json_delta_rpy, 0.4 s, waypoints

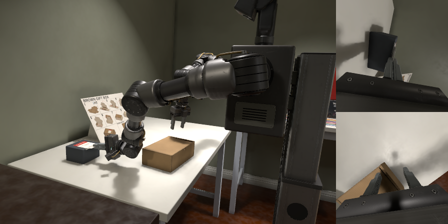R 474 -274 141, 18 -10 -98, -50 -86 0, 60. L 754 78 80, 99 3 -13, 13 0 99, 0. Base. Camera -3 931 476, 40 -90 -19, -91 -41 4

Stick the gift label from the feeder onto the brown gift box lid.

{"right": {"position": {"x": 0.3, "y": 0.1, "z": -0.1}}, "left": {"position": {"x": 0.6, "y": 0.5, "z": 74.3}, "rotation": {"roll": -0.2, "pitch": 6.9, "yaw": 0.1}}}
